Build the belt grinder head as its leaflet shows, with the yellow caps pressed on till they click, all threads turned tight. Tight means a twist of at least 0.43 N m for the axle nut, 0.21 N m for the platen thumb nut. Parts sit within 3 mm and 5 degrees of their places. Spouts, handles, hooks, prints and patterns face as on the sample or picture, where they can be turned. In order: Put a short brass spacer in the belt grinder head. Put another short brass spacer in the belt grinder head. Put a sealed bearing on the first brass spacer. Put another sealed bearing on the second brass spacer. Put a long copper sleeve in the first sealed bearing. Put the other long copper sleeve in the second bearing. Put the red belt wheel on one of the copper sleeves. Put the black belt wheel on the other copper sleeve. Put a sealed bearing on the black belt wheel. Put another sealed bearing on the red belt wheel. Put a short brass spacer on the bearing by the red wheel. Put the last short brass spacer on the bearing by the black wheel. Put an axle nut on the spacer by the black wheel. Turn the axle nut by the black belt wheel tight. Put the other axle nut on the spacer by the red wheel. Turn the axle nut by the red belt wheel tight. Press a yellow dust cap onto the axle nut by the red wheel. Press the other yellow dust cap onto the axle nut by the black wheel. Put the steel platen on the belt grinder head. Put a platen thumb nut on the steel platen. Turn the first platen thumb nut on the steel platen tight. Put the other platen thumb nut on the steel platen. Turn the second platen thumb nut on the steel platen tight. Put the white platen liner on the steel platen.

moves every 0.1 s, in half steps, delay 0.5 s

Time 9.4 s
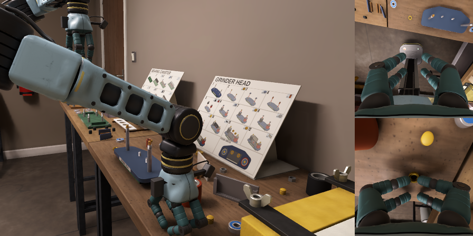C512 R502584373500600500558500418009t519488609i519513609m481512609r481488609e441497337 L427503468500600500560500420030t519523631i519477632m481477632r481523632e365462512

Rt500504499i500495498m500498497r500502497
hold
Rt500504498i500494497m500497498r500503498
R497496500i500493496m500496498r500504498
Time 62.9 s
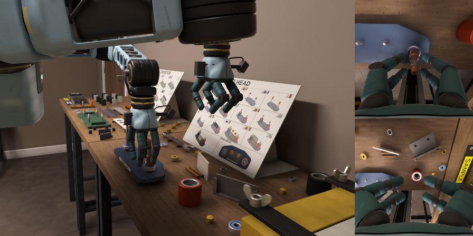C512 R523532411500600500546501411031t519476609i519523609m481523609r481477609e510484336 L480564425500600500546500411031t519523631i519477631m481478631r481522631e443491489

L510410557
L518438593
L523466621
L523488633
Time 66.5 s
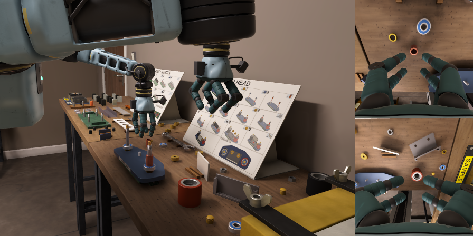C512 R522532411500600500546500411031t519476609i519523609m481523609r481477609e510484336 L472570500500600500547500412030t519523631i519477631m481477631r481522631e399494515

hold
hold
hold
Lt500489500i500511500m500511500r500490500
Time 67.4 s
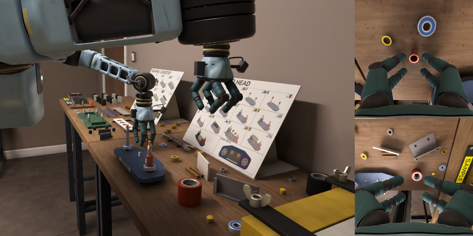C512 R523532412500600500546500411031t519476609i519523609m481523609r481477609e510484336 L472577501500600500546500411027t519522631i519478631m481479631r481521631e401496515

Lt500497499i500503499m500501500r500498499
Lt500493497i500509496m500505497r500494497
Lt500489496i500514494m500510495r500489495
Lt500489496i500516493m500512495r500488495
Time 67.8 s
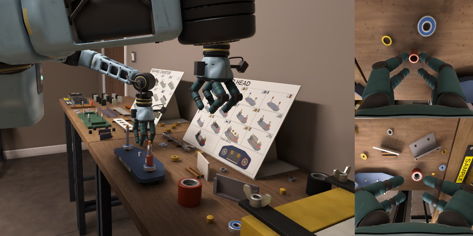C512 R523532412500600500546500411031t519476609i519523609m481523609r481477609e510484336 L472577501500600500546500411016t519515632i519483632m481485631r481515631e401496515

L499496498
L499494498i500516493
L499488498
L499482498
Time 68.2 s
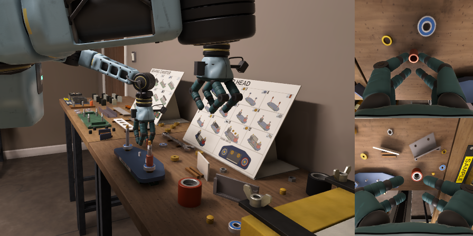C512 R523532412500600500546500411031t519476609i519523609m481523609r481477609e510484336 L472577501500600500546500411014t519514631i519484631m481489629r481509629e401496515

L497468497
L496450493
L491428481
L483404465
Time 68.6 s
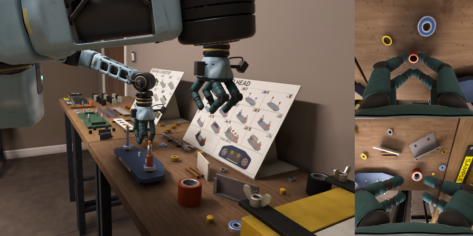C512 R523532412500600500546500411031t519476609i519523609m481523609r481477609e510484336 L472576501500600500546500411013t519514631i519485631m481493628r481506628e401496515

L475388447
L470382436e483462502
L466386424e489458499
L462394414
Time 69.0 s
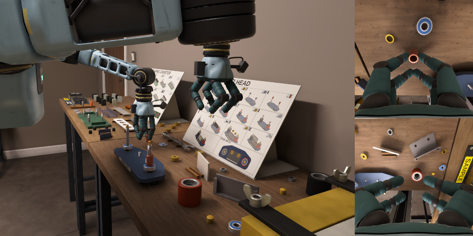C512 R523532412500600500546500411031t519476609i519523609m481523609r481477609e510484336 L472569500500600500546500411013t519514631i519485631m481493628r481506628e399494515

L457416402
L451444389
L454478395
L463506415
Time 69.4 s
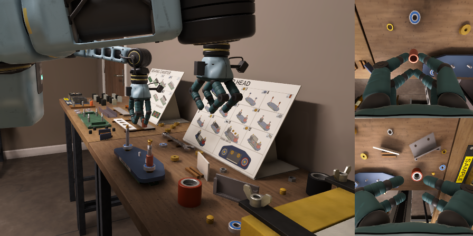C512 R522532412500600500546500411031t519476609i519523609m481523609r481477609e510483336 L468551490501600500546500411013t519514631i519485631m481493628r481506628e395488515

L476518444
L487516469
hold
hold
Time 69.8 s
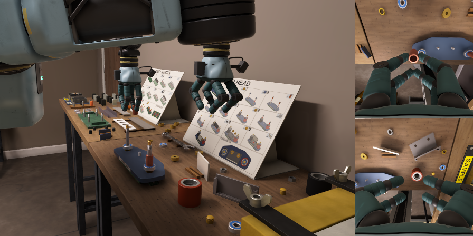C512 R523532411500600500546500411031t519476609i519523609m481523609r481477609e510484336 L461540474500600500546500411013t519514631i519485631m481493628r481506628e396484515

hold
hold
L499512498
L500524497502500499500
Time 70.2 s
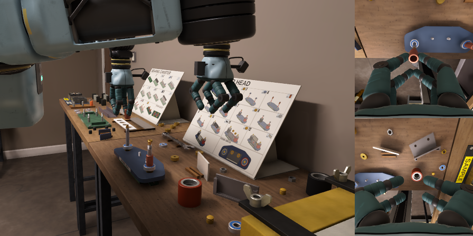C512 R523532411500600500546500411031t519476609i519523609m481523609r481477609e510484336 L458543467500600500547500411013t519514631i519485631m481493628r481506628e398485515

L500532497
L500532497
L499530498
L499532498
L499540498
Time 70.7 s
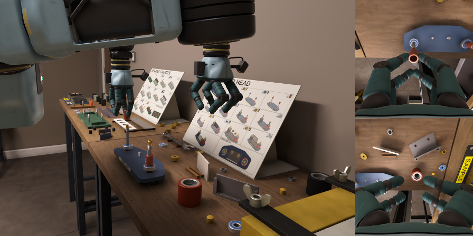C512 R523532411500600500546500411031t519476609i519523609m481523609r481477609e510484336 L458544467500600500546500411013t519514631i519485631m481493628r481506628e398485515

L497552500
L499560498
L499564498
L499554498e510516499
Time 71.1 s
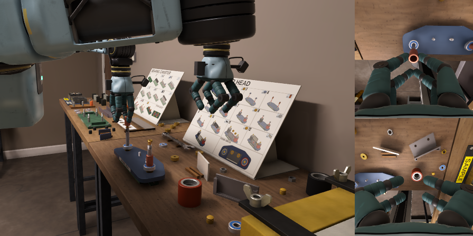C512 R523532411500600500546500411031t519476609i519523609m481523609r481477609e510484336 L458549467500600500546500411013t519514631i519485631m481493628r481506628e399487515

L499542498e506510500
L499524498e506506500
Le502504499
hold
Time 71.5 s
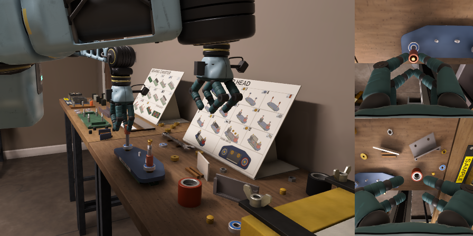C512 R523532411500600500546500411031t519476609i519523609m481523609r481477609e510484336 L458558467500600500546500411013t519514631i519485631m481493628r481506628e400491515

hold
hold
Rt500495507i500505507m500505507r500495507
Rt500483517i500518517m500518518r500482518
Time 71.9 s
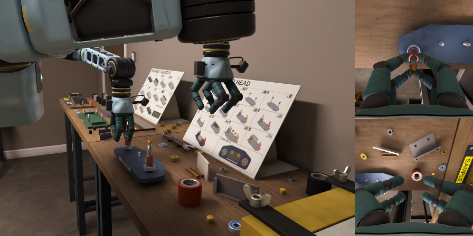C512 R523532411500600500546500411031t519476609i519523609m481523609r481477609e510484336 L458565467500600500546500411013t519514631i519485631m481493628r481506628e401492515

Rt500469521i500533521m500533521r500467521
Rt500466515i500534516m500534516r500466516
Ri500528507m500528507r500472507
Rt500486500
Rt500494500
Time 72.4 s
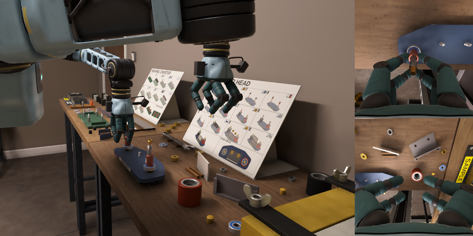C512 R523532411500600500546500411041t519471616i519528616m481528615r481472615e510484336 L458565467500600500546500411013t519514631i519485631m481493628r481506628e401492515

hold
R497502497t500506500i500493500m500494500r500506500 Lt500493497i500512495m500503498r500496498
R491518492t500512500i500487500m500488500r500512500 Lt500497499i500504498m500501499r500499499
R481540485m500488500r500512500 L499498498t500501500i500499500m500498500r500502500
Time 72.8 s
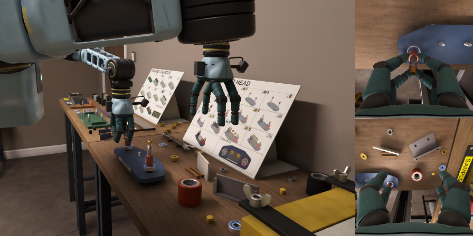C512 R523532411500600500546500411111t519437631i519563631m481563631r481436631e510484336 L458565467500600500546500411013t519514631i519485631m481493628r481506628e401492515

R468570472t500511500i500489500m500489500r500511500 L499496498t500503500i500497500m500496500r500504500
R457598463t500511500i500489500m500489500r500511500 L499492498t500505500i500495500m500494500r500506500
R450614458t500511500i500488500m500489500r500511500 L499474498t500509500i500492500m500489502r500512502
R448618458t500511500i500488500m500489500r500511500 L497450497t500507500i500495500m500489503r500512503
R453602461t500500499i500499500m500499500r500501500 L499418498t500504500m500491503r500510503
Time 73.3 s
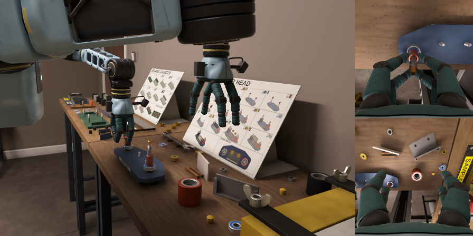C512 R522533411500600500546500411099t519442631i519558631m481558631r481442631e510485335 L458565467500600500546500411015t519514631i519484631m481492628r481506628e401492515

R462580469t500511499i500484499m500484499r500516499 L497394500m500494502r500507502
R476548481t500504500i500496500m500496500r500504500 L497394500
Ri500497500m500496500r500504500 L496412498500500500500e493464498
L497444500
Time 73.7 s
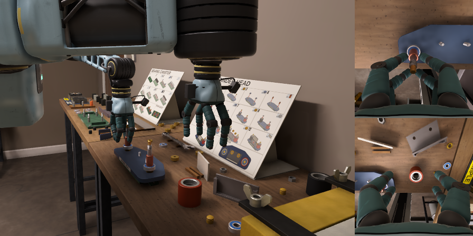C512 R516549406500600500546500411074t519455631i519545631m481546631r481454631e509492328 L458562467500600500546500411027t519521631i519478631m481485629r481514629e400491515

Lm500499500
L499490498
hold
hold
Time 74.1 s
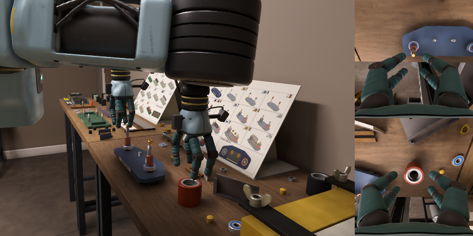C512 R510562401500600500546500411056t519463631i519535631m481537631r481463631e508496325 L458547467501600500547500411031t519523631i519476631m481478631r481522631e398486515

hold
R499516498500498497500e501500504
R499532498e501506504
R499546498e501514507
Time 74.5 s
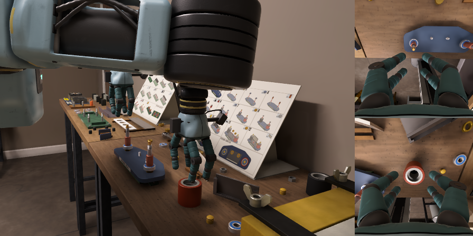C512 R510562401500600500546500411060t519462631i519538631m481538632r481462631e508496325 L458542467501600500547500411031t519523631i519476631m481477631r481522631e398484515

R499548498e501516507
R499542498
R499530498
R499518498
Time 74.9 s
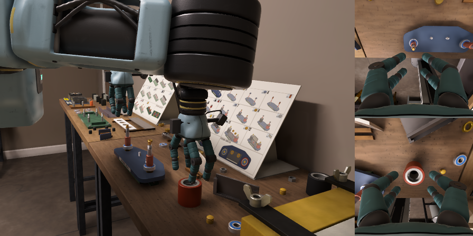C512 R510564401500600500547500412060t519462631i519538631m481538632r481462631e509496325 L458542467501600500547500411031t519523631i519476631m481477631r481522631e398484515

hold
hold
hold
hold
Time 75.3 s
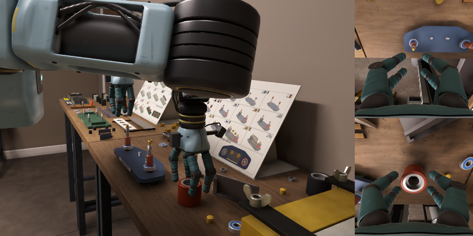C512 R510571401501600500547500412060t519462631i519538631m481538632r481462631e509498326 L458542467501600500547500411031t519523631i519476631m481477631r481522631e398484515

Rt500512500i500488500m500489500r500511500
Rr500512500
Rt500512500i500488500m500488500r500512500
Rt500504499i500494499m500493499r500506499
Rt500516494i500475491m500474491r500525491
Rt500529487i500457477m500456477r500543477
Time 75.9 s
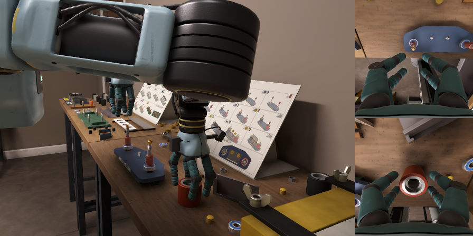C512 R510572401501600500547500412060t519462631i519538631m481538632r481462631e509499326 L458542467501600500547500411031t519523631i519476631m481477631r481522631e398484515

Rt500535482i500450467m500449467r500550467
Rt500533484r500549469
R497494500
R497492500
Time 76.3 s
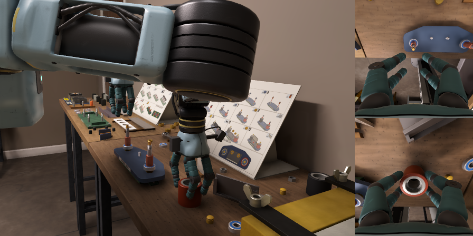C512 R510572401501600500547500412040t519472631i519528632m481529632r481471632e509499326 L458542467501600500547500411031t519523631i519476631m481477631r481522631e398484515

R497486500t498531485
R499480498
R497464500
R493446504
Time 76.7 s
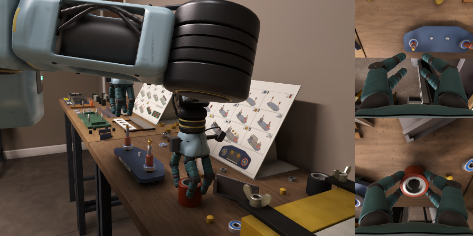C512 R510573401501600500547500412034t520476629i519526631m481527631r481474630e509499326 L458542467501600500547500411031t519523631i519476631m481477631r481522631e398484515

R482422513
R468400528
R455388539
R445384550
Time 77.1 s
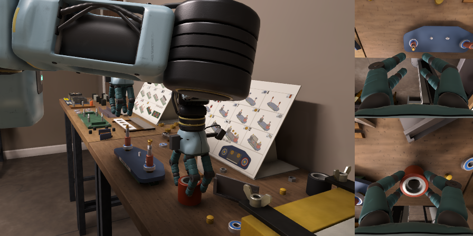C512 R510571401501600500547500412034t520476629i519526631m481527631r481474630e509498326 L458542467501600500547500411031t519523631i519476631m481477631r481522631e398484515

R438388557
R432396565
R423418573e502456588
R414448580
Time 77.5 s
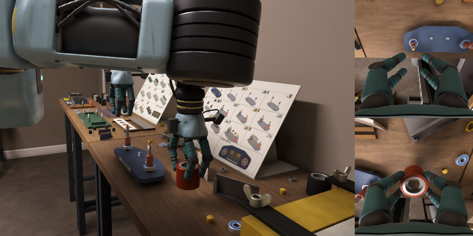C512 R507558404501600501547500412034t520476629i519526631m481527631r481474630e509493328 L458542467501600500547500411031t519523631i519476631m481477631r481522631e398484515

R418480576
R435508559
R458518537
R478516517
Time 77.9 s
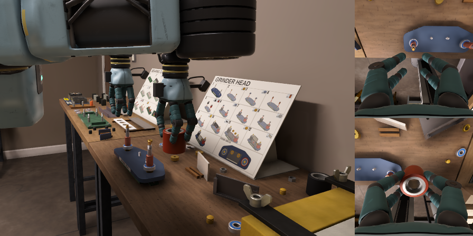C512 R497540413501600500547500412034t520476629i519526631m481527631r481474630e510486340 L458542467500600500547500411031t519523631i519476631m481477631r481522631e398484515

hold
hold
hold
hold
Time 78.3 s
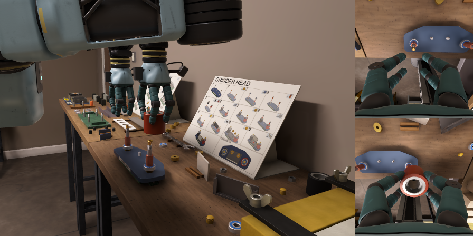C512 R485537425501600500547499412034t520476629i519526631m481527631r481474630e509484353 L458542467501600500547500411031t519523631i519476631m481477631r481522631e398484515

R502512499
R504526499
R504542499
R503550497
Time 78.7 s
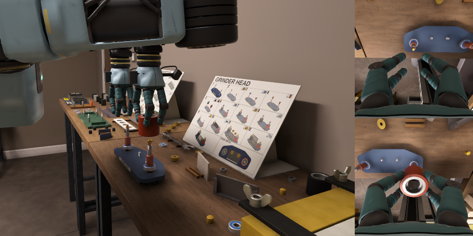C512 R483539427501600500547500412034t520476629i519526631m481527631r481474630e509484355 L458542467501600500547500411031t519523631i519476631m481477631r481522631e398484515

R500562497501500502500
R497570497
R497572497t499530486i501451467m501451467r501548469
R497570497
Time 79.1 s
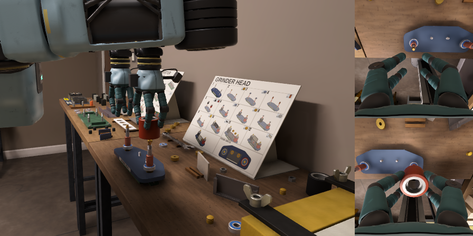C512 R484542427501600500547500412034t520476629i519526631m481527631r481474630e509486355 L458542467501600500547500411031t519523631i519476631m481477631r481522631e398484515

R499556498
R499542498i501451468m501451468r501548469
R500528497i501451468m501451468r501548469
R499520496i501451468m501451468r501548469
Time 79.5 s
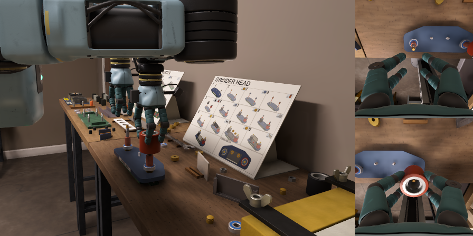C512 R484553427500600500547500412034t520476629i519526631m481527631r481474630e510491355 L458542467501600500547500411031t519523631i519476631m481477631r481522631e398484515

R499522496i501451468m501451468r501548469
R500526497i501451468m501451468r501548469
R502526499i501452468m501451468r501548469
R500528497t498532485i500452469m500451469
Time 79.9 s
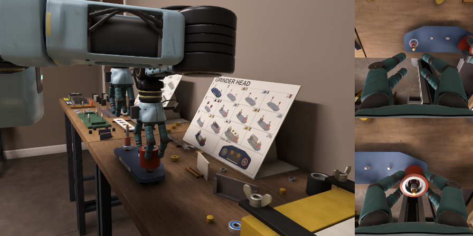C512 R484561427500600500547500412034t520476629i519526631m481527631r481474630e509495355 L458542467501600500547500411031t519523631i519476631m481477631r481522631e398484515

hold
R500520497
hold
hold
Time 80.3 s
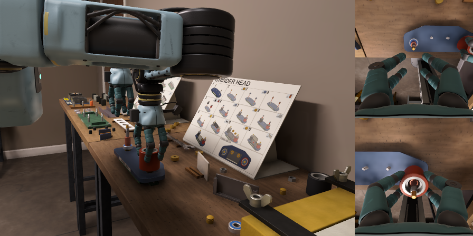C512 R484563427500600501547500412034t520476629i519526630m481526630r481474630e509496355 L458542467501600500547500411031t519523631i519476631m481477631r481522631e398484515

R500518497t499517494i500472489m500472489r500528489
R500516497t501500500i500499500m500499500r500499500
R500514497t500498500i500502500m500502500r500498500
R500510497t500496500i500504500m500504500r500496500
R500500497t499490501i500510500m500509500r500491500
R497492497t499488501i500511500m500510500r500490500
R497488497t499491501i500508500
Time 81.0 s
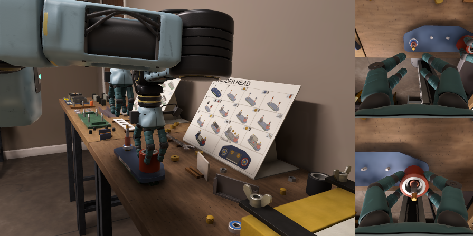C512 R484564427500600501547500412036t520475629i519527630m481528630r481473630e509496356 L458542467501600500547500411031t519523631i519476631m481477631r481522631e398484515

R497486497t499496501m500504501r500496501
R500470497i500501501m500501501
R500450497m500499500
R499418498r500501500
